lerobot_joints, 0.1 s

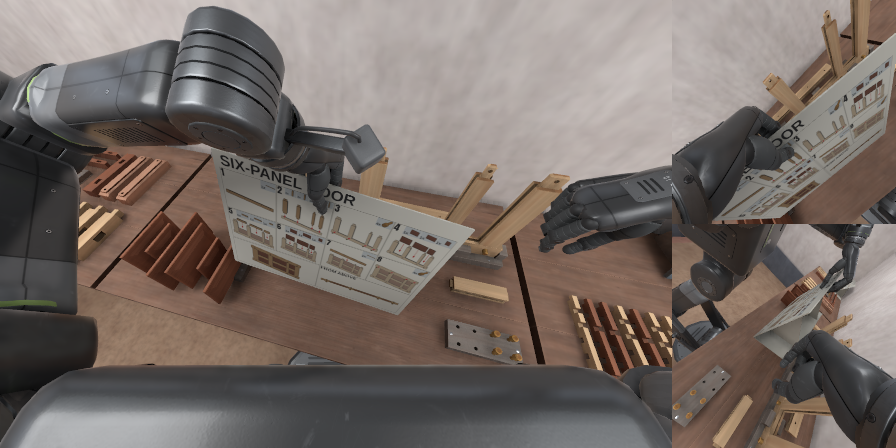R joints 63 105 -50 123 -43 82 115, 233 -349 368, 0 0 -100, 7 100 0, 11, tips 15 29 124, 15 65 125, 6 44 74, -10 40 66, -21 39 59. L joints 98 28 -70 132 81 -94 75, 301 20 390, -10 3 -99, -88 46 10, 0, tips 17 -41 124, 21 -54 125, 4 -51 126, -13 -48 122, -27 -49 109. Torso joints 391. Base. Head 0 55. Camera 62 -1 673, 57 0 -82, 0 -100 0
{"right_j1.pos": 63.0, "right_j2.pos": 104.9, "right_j3.pos": -49.8, "right_j4.pos": 122.6, "right_j5.pos": -43.1, "right_j6.pos": 81.8, "right_j7.pos": 114.9, "right_grip.pos": 11, "right_thumb_x.pos": 15.1, "right_thumb_y.pos": 28.7, "right_thumb_z.pos": 124.4, "right_index_x.pos": 15.0, "right_index_y.pos": 65.0, "right_index_z.pos": 125.4, "right_middle_x.pos": 6.5, "right_middle_y.pos": 43.7, "right_middle_z.pos": 74.2, "right_ring_x.pos": -9.8, "right_ring_y.pos": 40.0, "right_ring_z.pos": 66.0, "right_little_x.pos": -21.1, "right_little_y.pos": 39.2, "right_little_z.pos": 59.4, "left_j1.pos": 98.1, "left_j2.pos": 28.5, "left_j3.pos": -70.0, "left_j4.pos": 131.8, "left_j5.pos": 81.2, "left_j6.pos": -94.4, "left_j7.pos": 75.3, "left_grip.pos": 0, "left_thumb_x.pos": 17.1, "left_thumb_y.pos": -41.3, "left_thumb_z.pos": 124.4, "left_index_x.pos": 21.4, "left_index_y.pos": -54.4, "left_index_z.pos": 125.2, "left_middle_x.pos": 3.6, "left_middle_y.pos": -51.4, "left_middle_z.pos": 126.1, "left_ring_x.pos": -13.0, "left_ring_y.pos": -48.3, "left_ring_z.pos": 121.8, "left_little_x.pos": -27.0, "left_little_y.pos": -48.7, "left_little_z.pos": 109.1, "t1.pos": 390.6, "forward.pos": 0.0, "left.pos": 0.0, "turn_left.pos": 0.0, "pan.pos": -0.1, "tilt.pos": 54.9}

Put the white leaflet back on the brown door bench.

{"right_j1.pos": 63.0, "right_j2.pos": 104.9, "right_j3.pos": -49.9, "right_j4.pos": 122.6, "right_j5.pos": -43.1, "right_j6.pos": 81.7, "right_j7.pos": 114.9, "right_grip.pos": 11, "right_thumb_x.pos": 15.2, "right_thumb_y.pos": 28.8, "right_thumb_z.pos": 124.4, "right_index_x.pos": 14.6, "right_index_y.pos": 65.4, "right_index_z.pos": 125.3, "right_middle_x.pos": 6.4, "right_middle_y.pos": 43.8, "right_middle_z.pos": 74.4, "right_ring_x.pos": -9.8, "right_ring_y.pos": 40.0, "right_ring_z.pos": 65.8, "right_little_x.pos": -20.8, "right_little_y.pos": 39.2, "right_little_z.pos": 59.4, "left_j1.pos": 94.5, "left_j2.pos": 27.5, "left_j3.pos": -74.0, "left_j4.pos": 133.9, "left_j5.pos": 75.0, "left_j6.pos": -92.9, "left_j7.pos": 77.7, "left_grip.pos": 0, "left_thumb_x.pos": 19.0, "left_thumb_y.pos": -67.9, "left_thumb_z.pos": 111.8, "left_index_x.pos": 19.5, "left_index_y.pos": -35.0, "left_index_z.pos": 115.6, "left_middle_x.pos": 4.1, "left_middle_y.pos": -44.2, "left_middle_z.pos": 122.6, "left_ring_x.pos": -11.7, "left_ring_y.pos": -45.3, "left_ring_z.pos": 120.0, "left_little_x.pos": -26.9, "left_little_y.pos": -48.6, "left_little_z.pos": 109.1, "t1.pos": 390.7, "forward.pos": -0.1, "left.pos": -0.2, "turn_left.pos": 0.0, "pan.pos": -0.1, "tilt.pos": 54.9}
